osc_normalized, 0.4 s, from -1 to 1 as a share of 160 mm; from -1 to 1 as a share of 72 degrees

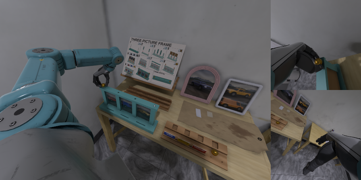R 396 -334 283, 0 0 -100, 100 0 0, 96, tips 15 -12 123, 21 106 124, 4 106 125. L 315 625 195, 0 0 -100, 74 -67 0, 23, tips 15 -27 125, 21 -66 126, 4 -65 125. Base. Head 51 39. Camera 118 66 607, 49 60 -63, 77 -64 0

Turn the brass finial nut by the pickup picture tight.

[0.000, 0.000, 0.000, 0.000, 0.000, 0.000, -1.00, 0.000, 0.000, 0.000, 0.000, 0.000, 0.000, 0.000, 0.000, 0.000, 0.002, 0.002, -0.002, -0.001, 0.001, -0.559, 0.85, 0.000, -0.002, 0.001, 0.000, -0.004, 0.002, 0.000, -0.002, -0.001, 0.000, 0.000, 0.000, 0.000, 0.000]
